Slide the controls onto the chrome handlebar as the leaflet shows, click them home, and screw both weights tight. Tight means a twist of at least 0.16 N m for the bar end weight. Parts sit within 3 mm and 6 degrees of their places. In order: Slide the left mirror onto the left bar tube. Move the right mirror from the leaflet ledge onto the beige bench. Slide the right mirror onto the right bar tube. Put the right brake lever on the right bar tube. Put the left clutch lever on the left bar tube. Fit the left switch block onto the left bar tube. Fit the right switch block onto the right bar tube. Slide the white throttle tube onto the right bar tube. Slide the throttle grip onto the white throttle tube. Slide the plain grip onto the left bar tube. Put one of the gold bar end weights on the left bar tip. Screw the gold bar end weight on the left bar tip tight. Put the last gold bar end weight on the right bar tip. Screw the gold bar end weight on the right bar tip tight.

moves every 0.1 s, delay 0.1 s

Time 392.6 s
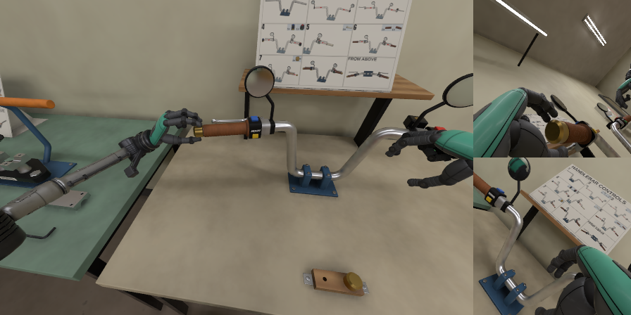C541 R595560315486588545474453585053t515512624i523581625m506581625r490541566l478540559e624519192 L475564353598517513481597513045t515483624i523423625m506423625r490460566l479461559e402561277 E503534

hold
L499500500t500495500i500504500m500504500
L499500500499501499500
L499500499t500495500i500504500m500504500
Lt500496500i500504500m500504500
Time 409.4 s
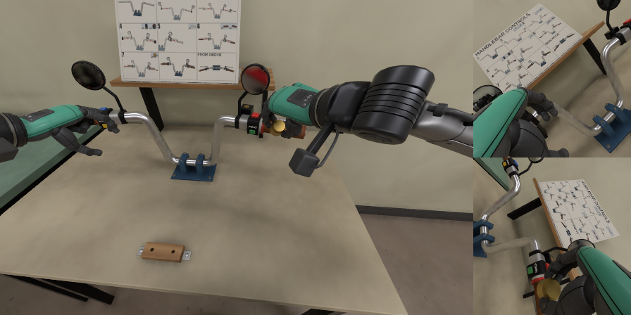C541 R528548335507583556434461565026t515526624i524567626m505568625r490543556l478542551e618540264 L420558337518588544466547419051t515486625i524421626m506420625r490460566l479460560e376522217 E503534

R499491504505498497500
R500482509510495495500
R501474513516492492500
R501471515519491490500
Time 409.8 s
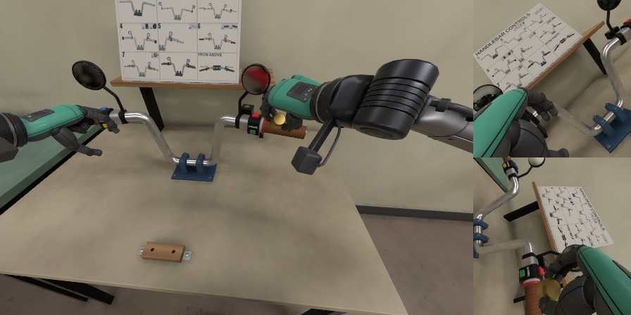C541 R528543338508577564430459558026t515526624i524567626m505568625r490543556l478542551e618539264 L421559337518588544466547419051t515486625i524421626m506420625r490460566l479460560e376522217 E503534

R501470515521491488500
R502471515522491487500
R503474514522491486500
R504476513522492486500
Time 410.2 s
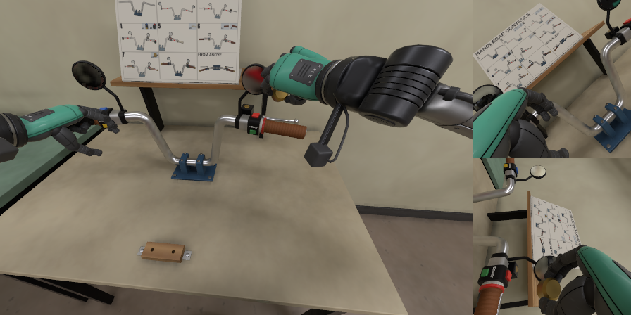C541 R529531345510553584416460536026t515526624i524567626m505568625r490543556l478542551e619537263 L421559337518588544466547419051t515486625i524421626m506420625r490460566l479460560e376522217 E503534

R505478511522493485500
R506480510522494485500
R506483509522494484500
R506486509522495484500
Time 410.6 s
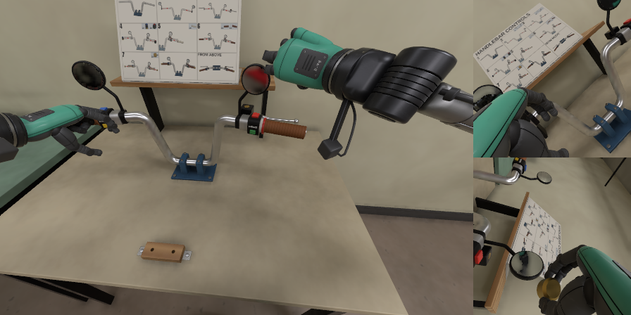C541 R531521350510522597406471516026t515526624i524567626m505568625r490543556l478542551e620536261 L421558337518588544466547419051t515486625i524421626m506420625r490460566l479460560e376522217 E503534

R507488508521495483500
R508489507521496483500
R509490506521497483500
R510493505520497482500
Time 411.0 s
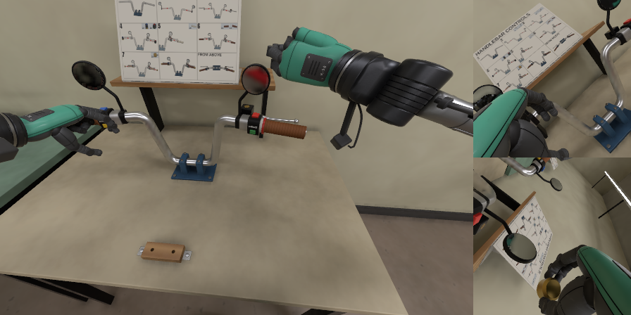C541 R534515353506491599400493505026t515526624i524567626m505568625r490543556l478542551e622537257 L421558337518588544466547419051t515486625i524421626m506420625r490460566l479460560e376522217 E503534

R511496505520497482500i497481493m501484492
R512497505520497482500
R512499504520498481500
R513500503519499481500
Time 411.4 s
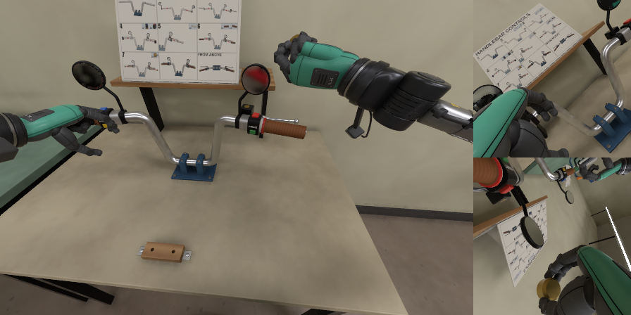C541 R539512355494460591403522503026t515526624i523567625m507568625r490543556l478542551e624538253 L421558337518588544466547419051t515486625i524421626m506420625r490460566l479460560e376522217 E503534

R514503502519499481500
R515504502519499481500
R517507501519499480500
R517510500519499480500
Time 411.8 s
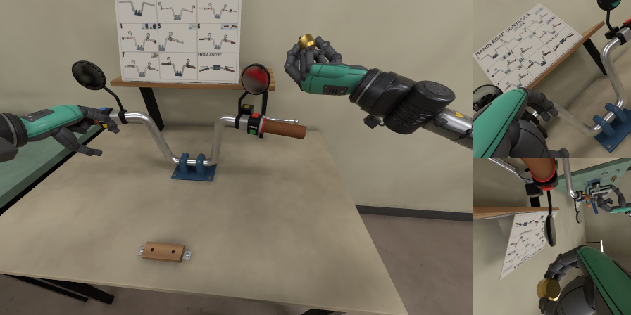C541 R544513356480443580411544509026t515526624i523567625m507568625r490543556l478542551e625542250 L421558337518588544466547419051t515486625i524421626m506420625r490460566l479460560e376522217 E503534

R518513499518499480500
R519515499518499480500
R521517498518499480500
R521521496517499479500
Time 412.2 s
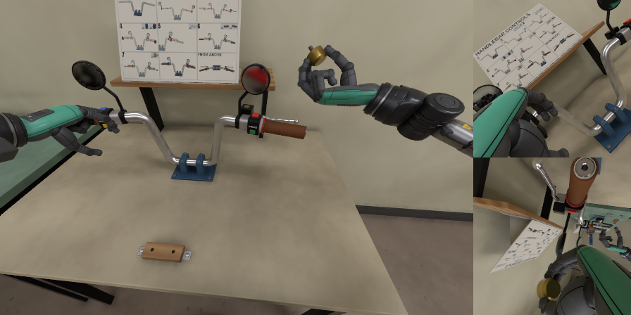C541 R551520354457433561429567524026t515526624i523567625m507568624r490543556l478542551e626550244 L421558337518588544466547419051t515486625i524421626m506420625r490460566l479460560e376522217 E503534

R521523495516499479500
R521525495516499478500
R522528495516498478500
R522531494516498478500
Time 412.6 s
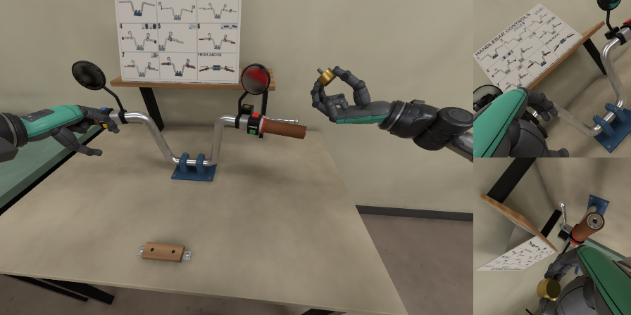C541 R559531351435438545452579539026t515526624i523567625m507569624r490543556l478542551e627552239 L421558337518588544466547419051t515486625i524421626m506420625r490460566l479460560e376522217 E503534

R521534493515498478500
R520535493515497477500
R518536493514497476500
R514537494513497476500t505530489i498482494
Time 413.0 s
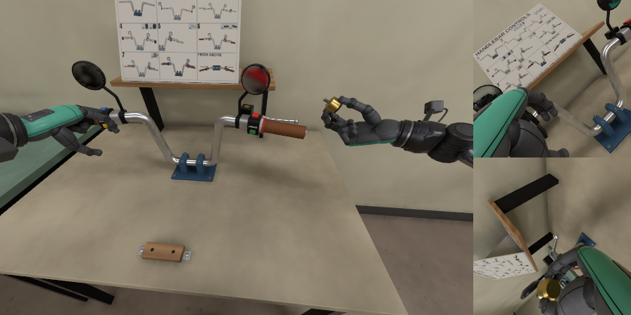C541 R566544348418452532473581552026t514526624i523567625m507569624r490543556l478542551e627552236 L421558337518588544466547419051t515486625i524421626m506420625r490460566l479460560e376522217 E503534

R508535495511496477500
R501532497510496479500
R492525501508497483500
R485517504505498488500
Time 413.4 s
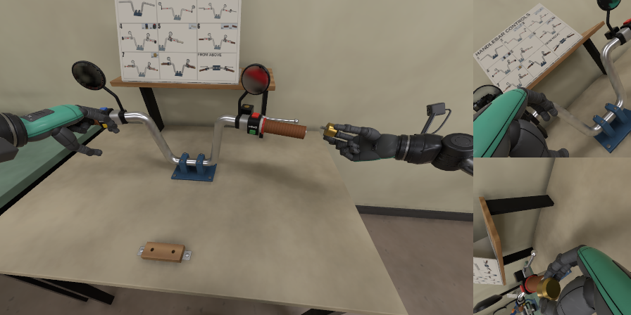C541 R569560346405477522496577564026t515526624i524567625m507569624r490543556l478542551e627552235 L421558337518588544466547419051t515486625i524421626m506420625r490460566l479460560e376522217 E503534

R488508503502498493500
hold
hold
hold
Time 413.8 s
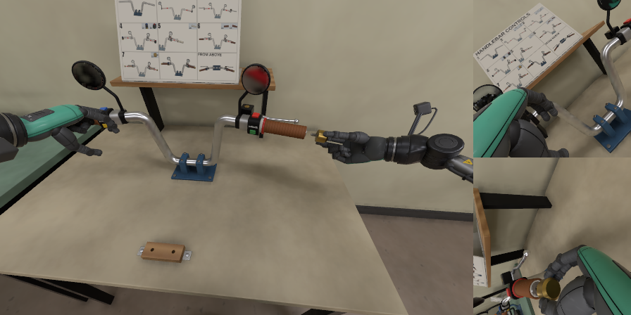C541 R565563347403484519501575566026t515526624i524567625m507569624r490543556l478542551e626554237 L421559337518588544466547419051t515486625i524421626m506420625r490460566l479460560e376522217 E503534

hold
R495498502500503498500
R491497503499505497500
R493497502500504498500
Rt506530489
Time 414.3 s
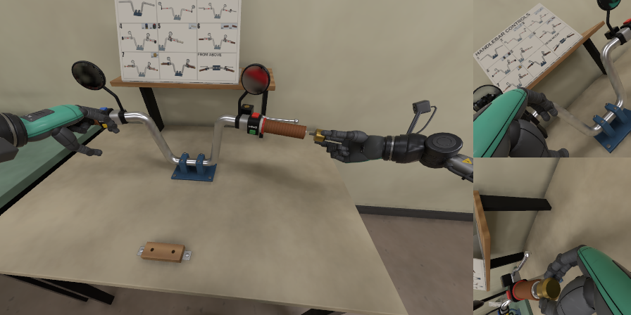C541 R563563348403487522505575566026t515526624i524567625m507569624r490543556l478542551e627553237 L421558337518588544466547419051t515486625i524421626m506420625r490460566l479460560e376522217 E503534

R500500500500501500500
hold
R500499500
hold
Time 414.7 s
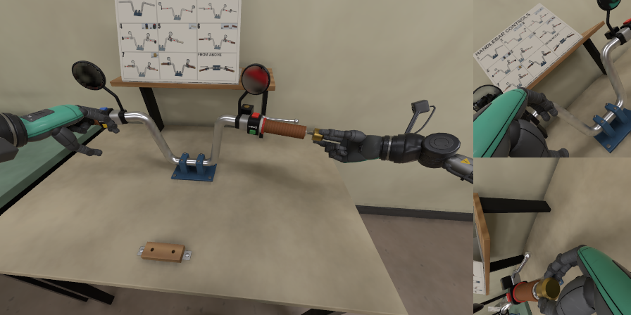C541 R563563348404487524506575565026t517526624i524567625m507568624r490543556l478542551e627552237 L421558337518588544466547419051t515486625i524421626m506420625r490460566l479460560e376522217 E503534

R499499500
R498500500500500501500
R496500500
R495500501
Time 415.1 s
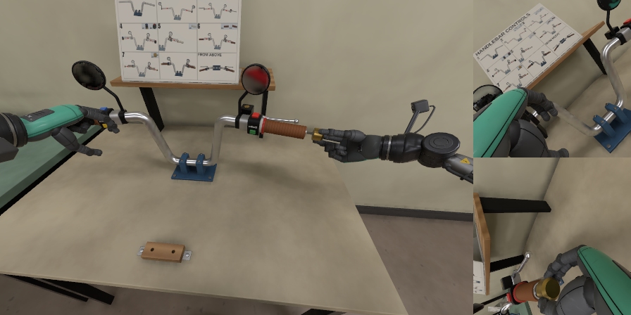C541 R562563349404487524506575565026t517526624i524567625m507568624r490543556l478542551e627553237 L421558337518588544466547419051t515486625i524421626m506420625r490460566l479460560e376522217 E503534

R494499501
R495499502
R495499501
R495499501
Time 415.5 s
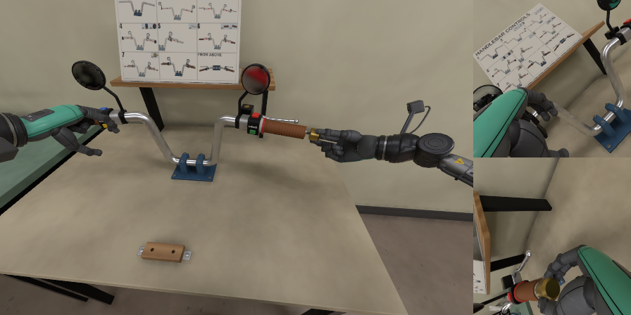C541 R560563349404486524506575565026t517526624i524567625m507568624r490543556l478542551e626553238 L421558337518588544466547419051t515486625i524421626m506420625r490460566l479460560e376522217 E503534

R495499501
R495499502
R500499500
hold
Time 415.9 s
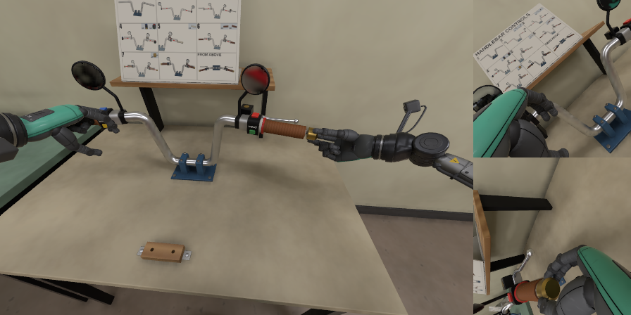C541 R559563350404487524506575565026t517526624i524567625m507568624r490543556l478542551e626554239 L420558337518588544466547419051t515486625i524421626m506420625r490460566l479460560e376522217 E503534

hold
hold
hold
hold
R499500500479500508500t503529489m498485494
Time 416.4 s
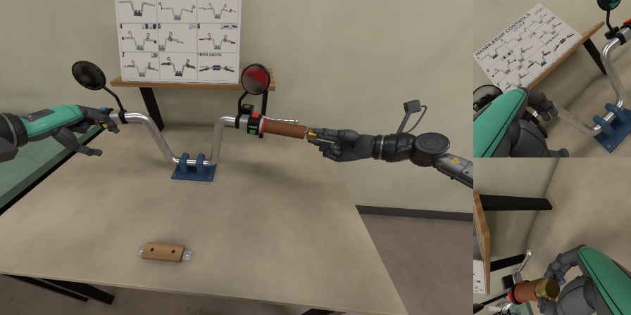C541 R559563350404487524506575565026t517526624i524567625m507568624r490543556l478542551e626554239 L421558337518588544466547419051t515486625i524421626m506420625r490460566l479460560e376522217 E503534

R499500499458499515500t503528491i497483495
R498500499447499519500t503526491i497484495m499486495
R498500499445499519500t503525492
R498500498445499519500i498485495m500487495
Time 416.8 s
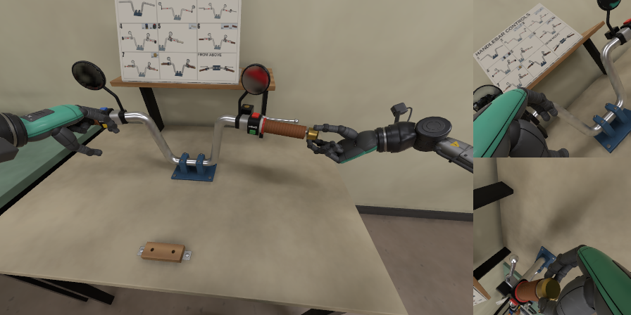C541 R559563350407482534487598515027t516526624i524567625m506568624r490543556l478542551e625553245 L421558337518588544466547419051t515486625i524421626m506420625r490460566l479460560e376522217 E503534

R498499499445499518500t503525492
R498499499446500519500t503524492m500488495
R498498499446500519500
R498498499445500519500t503524493
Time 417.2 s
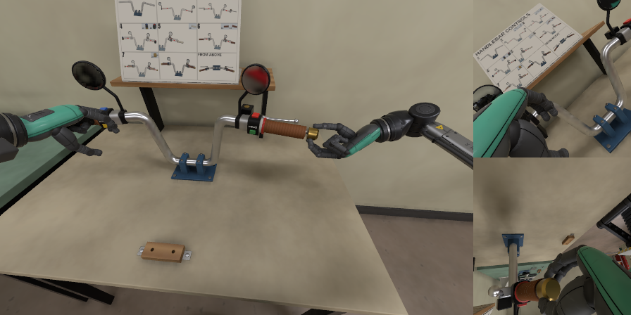C541 R559563349412488546462574445027t516526624i524567625m506568624r490543556l478542551e619554256 L421558337518588544466547419051t515486625i524421626m506420625r490460566l479460560e376522217 E503534

R499498500445500519500
R499498500446500519500
R499498501446500520500
R499498501445500520500
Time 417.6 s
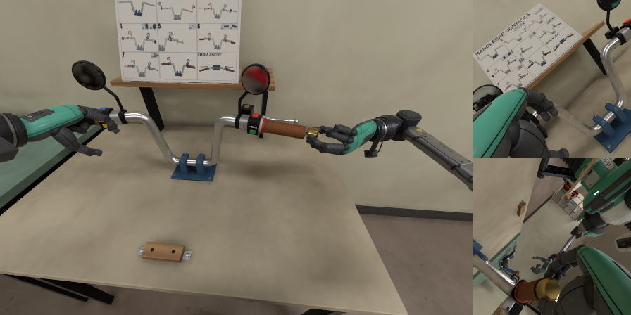C541 R559563349413502550450503413027t516525624i524567625m507568624r490543556l478542551e612556265 L421558337518588544466547419051t515486625i524421626m506420625r490460566l479460560e376522217 E503534

R499498501445501520500
R499498502445501519500
R499498502446500519500e505508488
R500499502446500519500
